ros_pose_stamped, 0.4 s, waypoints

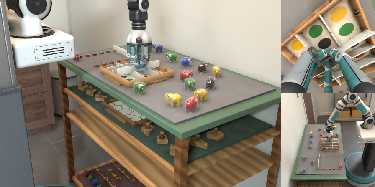R 508 15 65, -4 -9 -99, -2 100 -9, 10, tips 0 -9 145, 9 -2 150, 8 13 146, -8 12 146, -11 -3 147. Base. Camera -309 -1164 522, 53 76 -38, 82 -57 0
pose: {position: {x: 0.5077, y: 0.0147, z: 0.0654}, orientation: {x: 0.010, y: -0.999, z: 0.046, w: 0.021}}
gripper: {position: 0.0101}
thumb: {thumb_x: 0.0000, thumb_y: -0.0093, thumb_z: 0.1452}
index: {index_x: 0.0094, index_y: -0.0019, index_z: 0.1496}
middle: {middle_x: 0.0076, middle_y: 0.0128, middle_z: 0.1463}
ring: {ring_x: -0.0083, ring_y: 0.0125, ring_z: 0.1464}
little: {little_x: -0.0111, little_y: -0.0029, little_z: 0.1472}
base: {forward: 0.0000, left: 0.0000, turn_left: 0.000}

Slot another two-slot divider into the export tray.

pose: {position: {x: 0.5094, y: 0.0135, z: 0.0514}, orientation: {x: 0.010, y: -0.999, z: 0.045, w: 0.022}}
gripper: {position: 0.0000}
thumb: {thumb_x: 0.0000, thumb_y: -0.0068, thumb_z: 0.1438}
index: {index_x: 0.0044, index_y: 0.0032, index_z: 0.1466}
middle: {middle_x: 0.0065, middle_y: 0.0083, middle_z: 0.1445}
ring: {ring_x: -0.0064, ring_y: 0.0082, ring_z: 0.1446}
little: {little_x: -0.0064, little_y: 0.0002, little_z: 0.1444}
base: {forward: -0.0002, left: 0.0005, turn_left: 0.000}
